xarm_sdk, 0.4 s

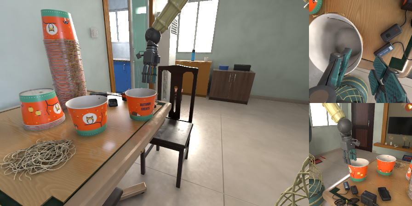R 606 -739 944, 14 13 -98, -73 -65 -20, 48. Camera 876 3 1101, -36 -87 -35, -93 37 1
arm.set_servo_cartesian([606.4, -738.6, 943.5, -168.7, 0.3, -48.2])
arm.set_gripper_position(366)

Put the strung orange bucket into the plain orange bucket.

arm.set_servo_cartesian([607.8, -739.1, 939.2, -168.5, 0.6, -47.9])
arm.set_gripper_position(343)
